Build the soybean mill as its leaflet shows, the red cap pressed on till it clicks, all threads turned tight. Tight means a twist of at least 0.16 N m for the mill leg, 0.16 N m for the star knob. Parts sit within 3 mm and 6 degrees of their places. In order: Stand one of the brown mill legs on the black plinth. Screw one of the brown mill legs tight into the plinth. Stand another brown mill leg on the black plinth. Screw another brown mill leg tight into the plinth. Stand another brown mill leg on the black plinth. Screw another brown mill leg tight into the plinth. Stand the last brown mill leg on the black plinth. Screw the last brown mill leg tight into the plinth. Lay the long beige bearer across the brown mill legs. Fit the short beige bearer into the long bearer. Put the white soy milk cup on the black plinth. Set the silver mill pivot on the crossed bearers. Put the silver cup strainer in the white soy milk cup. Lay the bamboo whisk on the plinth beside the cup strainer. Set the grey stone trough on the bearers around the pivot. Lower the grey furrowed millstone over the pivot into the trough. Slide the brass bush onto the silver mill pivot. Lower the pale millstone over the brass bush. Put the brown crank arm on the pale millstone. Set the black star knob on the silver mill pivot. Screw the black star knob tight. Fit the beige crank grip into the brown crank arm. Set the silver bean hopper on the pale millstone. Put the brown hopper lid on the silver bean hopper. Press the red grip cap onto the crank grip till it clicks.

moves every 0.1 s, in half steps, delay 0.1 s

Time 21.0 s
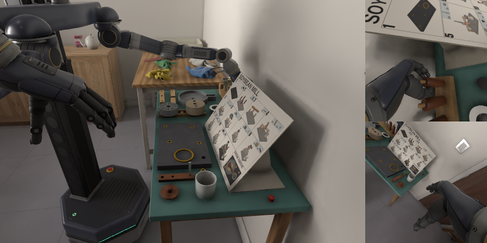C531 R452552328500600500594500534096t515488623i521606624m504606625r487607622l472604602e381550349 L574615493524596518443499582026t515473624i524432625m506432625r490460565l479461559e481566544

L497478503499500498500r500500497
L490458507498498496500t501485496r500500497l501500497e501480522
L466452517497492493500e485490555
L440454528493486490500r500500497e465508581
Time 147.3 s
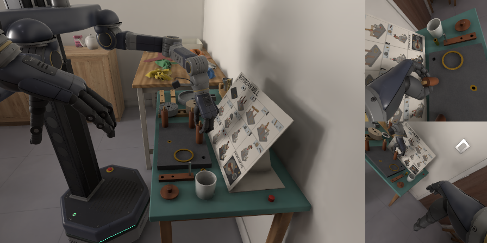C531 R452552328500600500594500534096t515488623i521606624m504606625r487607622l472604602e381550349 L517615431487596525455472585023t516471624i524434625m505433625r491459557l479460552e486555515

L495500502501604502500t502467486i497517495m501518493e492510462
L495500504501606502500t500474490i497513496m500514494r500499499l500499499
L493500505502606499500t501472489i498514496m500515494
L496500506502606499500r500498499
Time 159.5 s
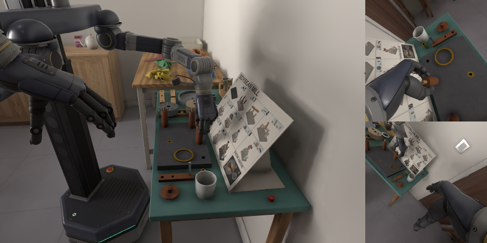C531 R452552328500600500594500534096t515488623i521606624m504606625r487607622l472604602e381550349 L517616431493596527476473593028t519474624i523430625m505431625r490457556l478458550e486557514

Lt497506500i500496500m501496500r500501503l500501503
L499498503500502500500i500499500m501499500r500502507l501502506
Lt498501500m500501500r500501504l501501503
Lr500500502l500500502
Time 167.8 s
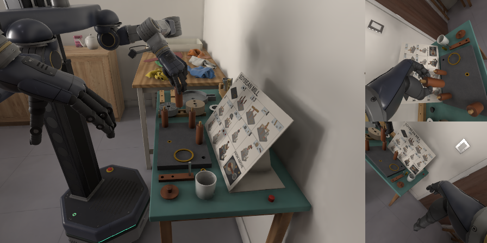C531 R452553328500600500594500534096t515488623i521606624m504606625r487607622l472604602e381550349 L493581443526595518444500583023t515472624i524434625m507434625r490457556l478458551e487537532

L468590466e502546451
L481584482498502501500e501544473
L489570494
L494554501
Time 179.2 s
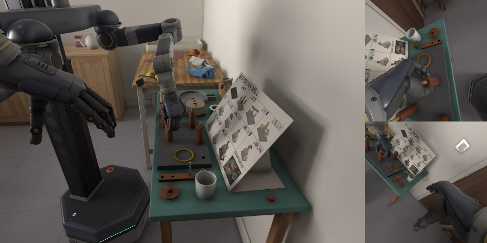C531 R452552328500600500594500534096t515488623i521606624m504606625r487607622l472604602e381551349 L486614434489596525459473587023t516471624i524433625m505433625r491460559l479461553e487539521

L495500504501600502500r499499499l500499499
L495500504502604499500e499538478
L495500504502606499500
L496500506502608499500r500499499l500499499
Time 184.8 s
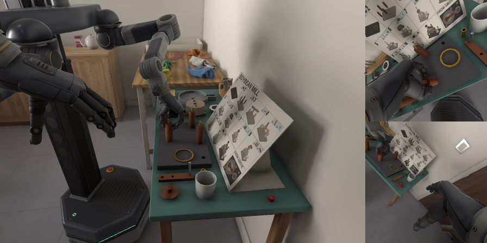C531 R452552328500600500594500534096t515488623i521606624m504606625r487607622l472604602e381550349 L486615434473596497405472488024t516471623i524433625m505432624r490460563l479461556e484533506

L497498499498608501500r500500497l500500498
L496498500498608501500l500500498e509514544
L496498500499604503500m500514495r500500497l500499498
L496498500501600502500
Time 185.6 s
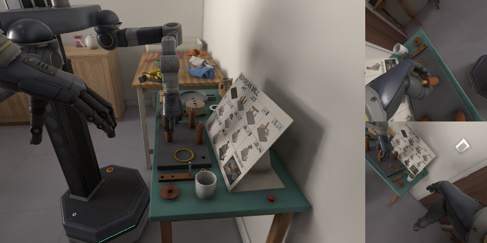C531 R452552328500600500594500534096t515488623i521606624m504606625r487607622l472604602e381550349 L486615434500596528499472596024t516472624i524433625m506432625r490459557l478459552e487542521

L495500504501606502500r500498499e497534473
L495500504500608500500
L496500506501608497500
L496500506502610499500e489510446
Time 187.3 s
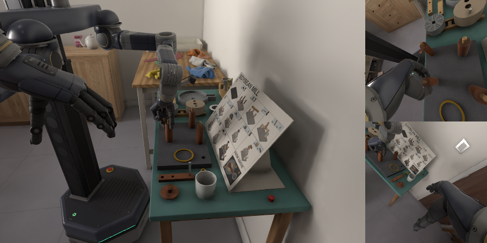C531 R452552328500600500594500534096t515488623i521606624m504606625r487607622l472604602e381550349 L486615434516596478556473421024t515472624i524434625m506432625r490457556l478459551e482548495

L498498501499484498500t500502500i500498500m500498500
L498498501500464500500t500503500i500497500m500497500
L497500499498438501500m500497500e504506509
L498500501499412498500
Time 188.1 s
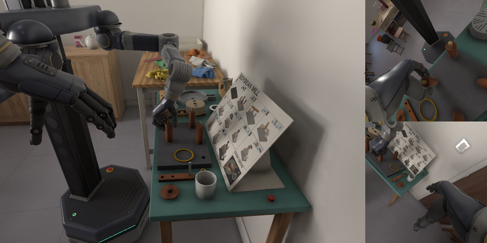C531 R452553328500600500594500534096t515488623i521606624m504606625r487607622l472604602e382551349 L486615434528596498596472493031t515475624i523429625m506430625r490457556l478459551e484551503

L500498500500392500500t500502500r500501502l500501501
L500498500498392501500
L500498500498392501500e507486551
L503498501500392500500l500500501
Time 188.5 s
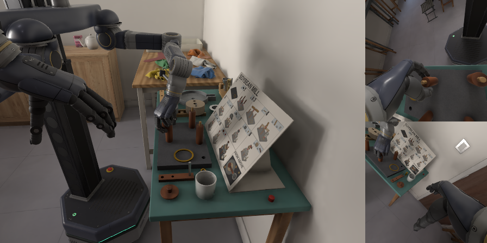C531 R452552328500600500594500534096t515488623i521606624m504606625r487607622l472604602e381550349 L486615434520596519570472566032t515477624i523430625m506430625r490458557l478459551e487551515

Re502498499 L503498501500394500500r500500502l501500502e503464527
L501500502499398498500
L501498502500400500500e499458507
L502498504500400500500l500500501
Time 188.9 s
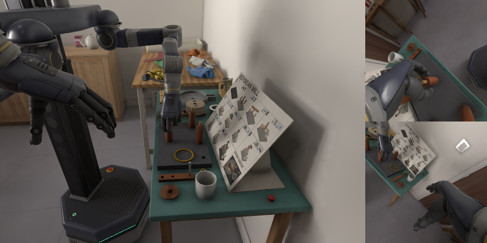C531 R452553328500600500594500534096t515488623i521606624m504606625r487607622l472604602e381550349 L486615434501596528501472596033t515477624i524430625m506430625r490458559l478460553e487544521

L502498504500400500500e495458483
L502500504500398500500
L502500504500396500500e491472460
L500498504500394500500
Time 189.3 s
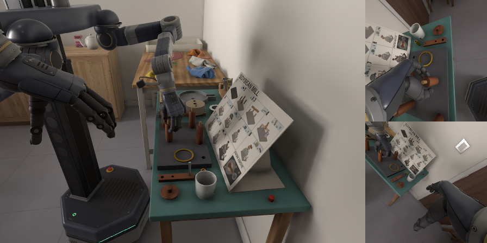C531 R452552328500600500594500534096t515488623i521606624m504606625r487607622l472604602e381550349 L486615434481596521435472570033t515477624i524430625m506430625r490458560l478460554e486535518

L500498504499392498500e490488452
L498498505500392500500
L498498505500392500500e488504448
L498500505500390500500
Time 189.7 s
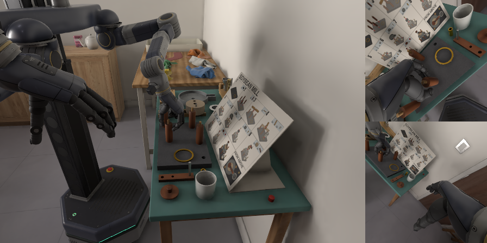C531 R452552328500600500594500534096t515488623i521606624m504606625r487607622l472604602e381550349 L486615434472596500404472501033t515477624i524430625m506430625r490458560l478460554e484532508

L498500505500398500500e488510457
L495500504500438500500r500500502l500500501
L497498503l500500502
L499498503500498500500
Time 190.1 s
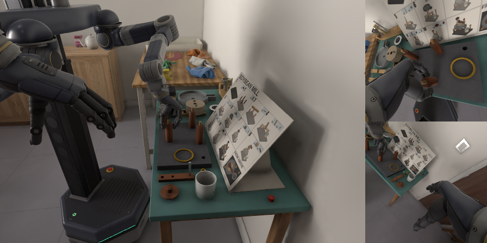C531 R452553328500600500594500534096t515488623i521606624m504606625r487607622l472604602e381550349 L486615434479596482425472440033t515477624i523430625m506430625r490458560l478460554e482534500

Lr500501501
Lt500497500i500504500m500504500r500502505l501501504
L498498501500504500500t500489500i500510500m500510500
L498498501500508500500t501492499i500504499m500504499r500500503l501501502
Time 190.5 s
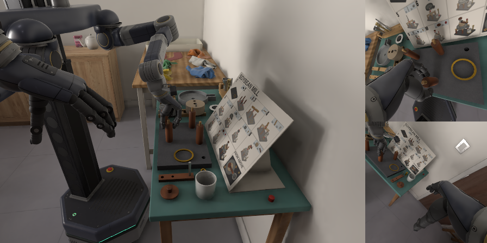C531 R452552328500600500594500534096t515488623i521606624m504606625r487607622l472604602e381550349 L486615434479596482426472439032t515477624i523431625m506430625r490459563l478460557e482534500

L498500501500526500500t502480494i499509497m500509496r500499498l500500498
L497500499500548500500t504466486i497516494m500515492r500500497
L499498498498576501500t504464483i497519493m500517491r500500497l501500497e508494529
L499498498498598501500t504463483i497522493m499521491r500500497l501499498
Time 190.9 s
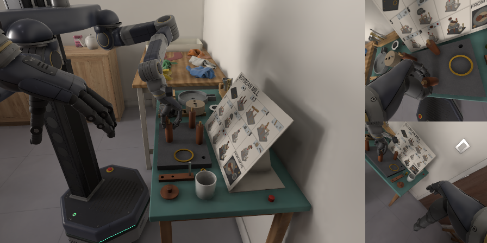C531 R452552328500600500594500534096t515488623i521606624m504606625r487607622l472604602e381550349 L486615434476596488415473455024t516472624i524433625m506433625r490459564l479461557e483533502

L499498498498606501500r500500497l501499498e510494544
L497498499498608501500r500500497l500500498
L496498500500608500500r500500497l500500498e511510550
L496500500501608502500e509516540
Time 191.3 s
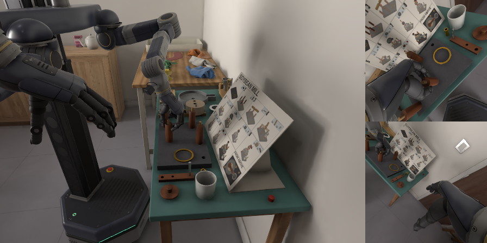C531 R452552328500600500594500534096t515488623i521606624m504606625r487607622l472604602e381550349 L486615434474596508408473528023t516472624i523433625m504433625r490460561l479460555e485532512

L496500500499604503500r500499497l500499498
L495498502499600503500
L495498502501598502500t502468486i498518494m502517492l500499498e505536517
L495500502501598502500t501470488i498517494r499499499
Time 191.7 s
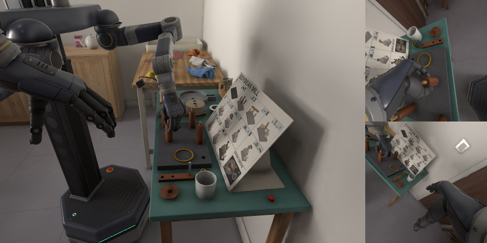C531 R452552328500600500594500534096t515488623i521606624m504606625r487607622l472604602e381550349 L486615434488596524455473585023t516471624i523433625m504433625r491459557l479459552e487538520

L495500504500600500500t501472489i498516495m501516493r499499499
L493498505502602499500t501473490i498514496m500515494l500499499e501540482
L493498505502606499500r500499499e497534469
L496500506503608501500t502470488i497516495m500517493e495526459
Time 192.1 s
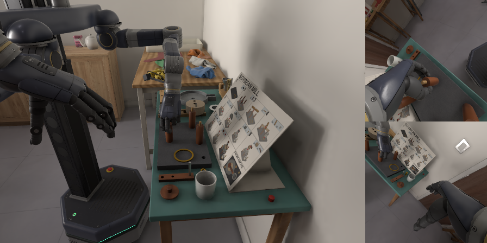C531 R452552328500600500594500534096t515488623i521606624m504606625r487607622l472604602e381550349 L486615434508596526526473593024t515472624i524434625m505433625r490458556l478459551e488546520

L496500506502608499500
L497500508502610499500r500499500
L499500507502610499500t503466485i497518493m500519491e487506440
L499500507501608497500t504464484i497519493m501520491
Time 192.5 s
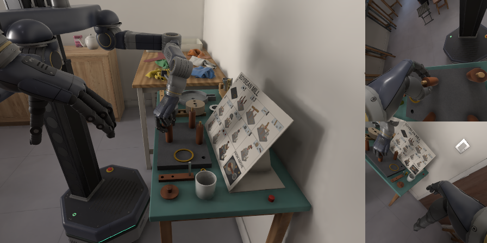C531 R452552328500600500594500534096t515488623i521606624m504606625r487607622l472604602e381550349 L485615434524596512586473544024t514472624i524434625m505433625r490457556l478458551e486552511

L501500506499608498500t504465485m501519491e486490447
L501498506502610499500t502472490i498514496m501515494
L502498505501610497500t503469488i498515495m500517493e484486454
L502498505499608498500t504467486i497517494m499518492
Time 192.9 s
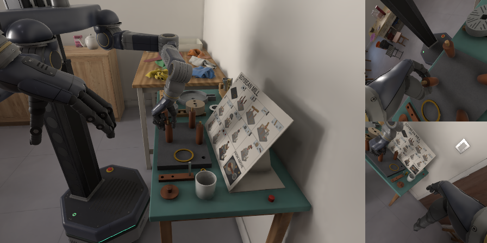C531 R452553328500600500594500534096t515488623i521606624m504606625r487607622l472604602e381550349 L485615434525596490590473466024t514472624i524434625m506433625r490457556l478458551e483551500

L502498504499582498500t504465484i497518493m499519491
L501498502499540498500t505463483i496519493m499520490e495490485
hold
L498498501t505466485i497517494m501519491
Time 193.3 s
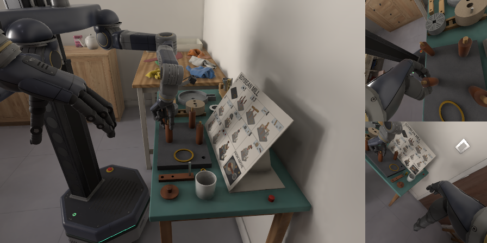C531 R452552328500600500594500534096t515488623i521606624m504606625r487607622l472604602e381550349 L486615434515596478556473422023t514472624i524435625m505433625r490457556l478458551e482548496

Lt504471489i498515495m501516493
L498498501499498498500t502485496i499508498m501508497
L499498503499496498500t499500500i499500500m499500500
L499498503499484498500t500501500i499499500m499499500
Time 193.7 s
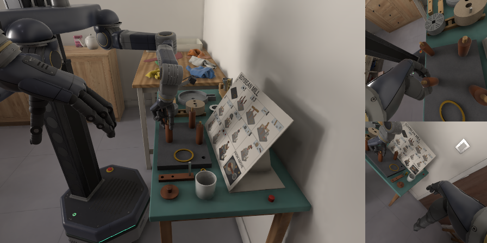C531 R452552328500600500594500534096t515488623i521606624m504606625r487607622l472604602e381550349 L486615434515596478556473422024t514472624i524434625m506433625r490457556l478458551e481548495

L498498501499464498500t500502500i499498500m499497500
L497500499497438499500t501503500i500497500m499496500
L496500500498412501500e509512525
L496500500500396500500m500499500
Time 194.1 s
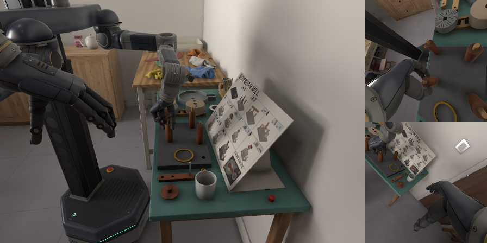C531 R452552328500600500594500534096t515488623i521606624m504606625r487607622l472604602e381550349 L486615434522596483575472440030t513475624i524431625m505430625r490457556l478458551e482550497

L497498499500392500500m500501500e513504540
L497498499500392500500t500502500r500500501l500500501
L500498500500392500500t501501500m501501500r500502504l500502504
L500500500498392501500r500501503l501503504e512498556
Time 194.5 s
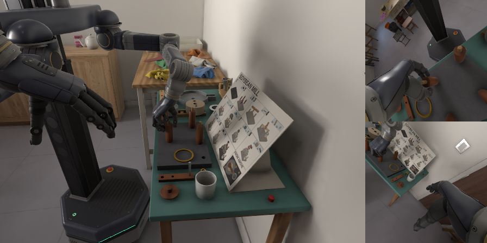C531 R452553328500600500594500534096t515488623i521606624m504606625r487607622l472604602e381550349 L486615434527596504595472513033t514477624i524430625m504429625r490457556l478458551e485551506

L502498499497392499500r500502506l500501503
L502496499500392500500m501500500l501502503e508482542
L501498502500392500500r500500504l501502503
L501498502500394500500r500500502l501501503e503466531
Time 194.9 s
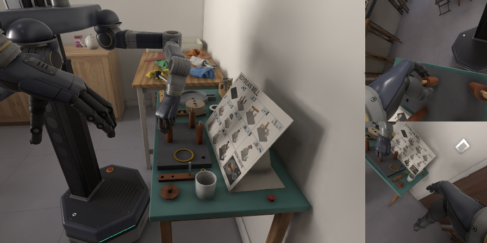C531 R452552328500600500594500534096t515488623i521606624m504606625r487607622l472604602e381550349 L486615434516596523555472579033t515478624i524430625m506429625r490459562l478460555e487549517

L501498502500398500500r500500502
L501500502500400500500e498456501
L502500504500400500500r500500502l500500501
L502498504500400500500l500500501e494456481
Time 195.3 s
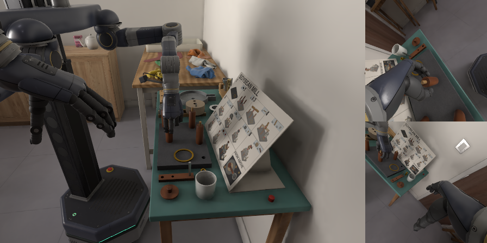C531 R452552328500600500594500534096t515488623i521606624m504606625r487607622l472604602e381550349 L486615434495596528483472594033t515478624i524429625m506429625r490459565l479461558e487541521

L502498504499398498500
L502498504499396498500e491474460
L500500504500394500500e490480458
L500498504500392500500
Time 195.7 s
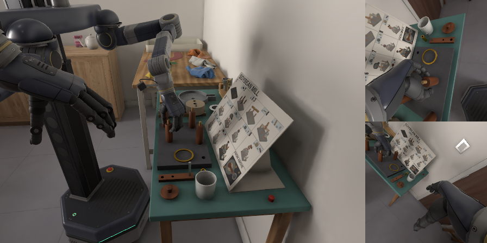C531 R452552328500600500594500534096t515488623i521606624m504606625r487607622l472604602e381550349 L486615434478596516422472556033t515478624i524429625m506429626r490459566l479461559e486533515

L500498504500392500500e489498450
L498498505500392500500
L498500505500392500500e487508451
L495500504500398500500l500500501
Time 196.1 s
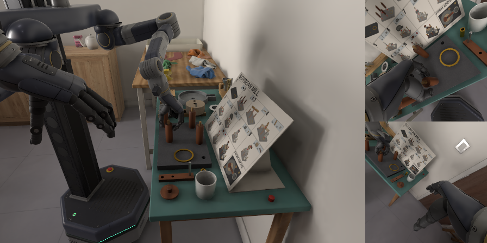C531 R452552328500600500594500534096t515488623i521606624m504606625r487607622l472604602e381550349 L486615434473596495406472481033t515478624i524429625m506429626r490459566l479461559e484532505

L497498503500436500500
L497500503
L499500503500498500500
L499498503
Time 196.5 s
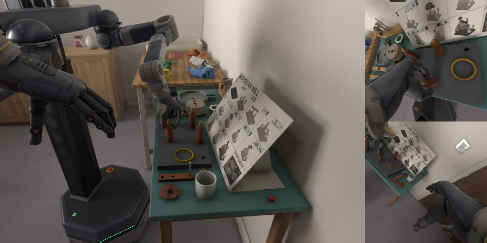C531 R452552328500600500594500534096t515488623i521606624m504606625r487607622l472604602e381550349 L486615434479596482426472439033t515478624i524429625m506429626r490459566l478461560e482534500

Lt500496500i500504500m500505500
L498498501500504500500t500489500i500510500
L498500501500510500500i500505500m500505500
L498500501500526500500t501495499i499503499m500504498
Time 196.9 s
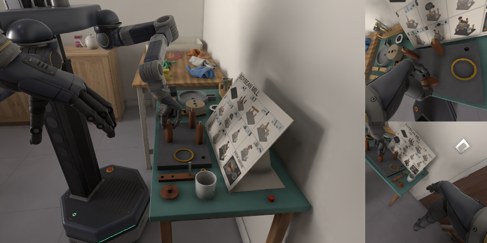C531 R452552328500600500594500534096t515488623i521606624m504606625r487607622l472604602e381550349 L486615434479596483426472439030t515476624i524431625m506431626r490459566l478461560e482534500

L497500499498548501500t503480493i498510496m500511495r500500498l501499498e503492512
L499500498498576501500t504466484i497518493m499518491r500500497
L499498498498596501500t504463483i497520493m499520491l501500497e510492537
L498498496498606501500t504462482i497521493m499522491r500500497l501500497
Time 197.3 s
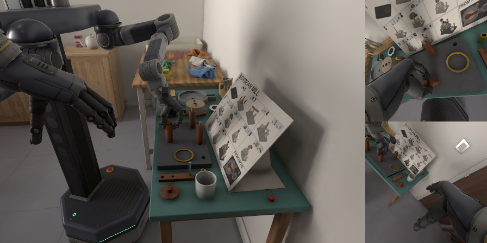C531 R452552328500600500594500534096t515488623i521606624m504606625r487607622l472604602e381550349 L486615434474596489412472462025t515472624i524433625m506432625r490459565l479461559e483532504

L497498497500608500500r500500497e511504545
L496498500498608501500l500500498e510506548
L496498500499608503500r500500497l500500498
L496500500501604502500e509526535
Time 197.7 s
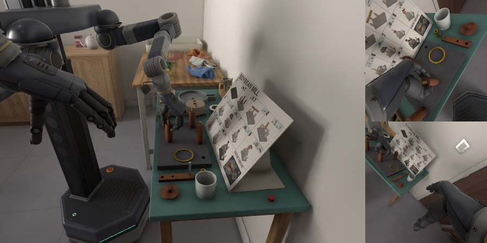C531 R452552328500600500594500534096t515488623i521606624m504606625r487607622l472604602e381550349 L486615434476596513415473546024t515472624i523433625m505433626r490459561l479461555e485532514

L494500501501600502500r500500497l500499498
L495498502501600502500
L495498502501598502500e505546511
L495500504501600502500t503462482r499499498l500499498
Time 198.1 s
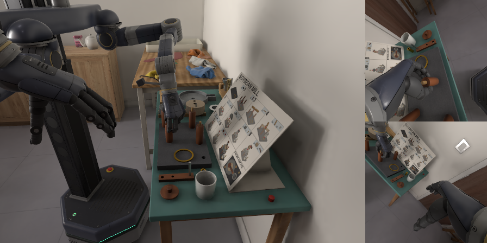C531 R452552328500600500594500534096t515488623i521606624m504606625r487607622l472604602e381550349 L486615434492596526472473592024t515472624i523433625m505433626r491459558l479460553e487539521

L495498504500602500500e501538487
L495498504502606499500
L496500506502608499500
L496500506502608499500t503462482r500498499l500499500e493520449
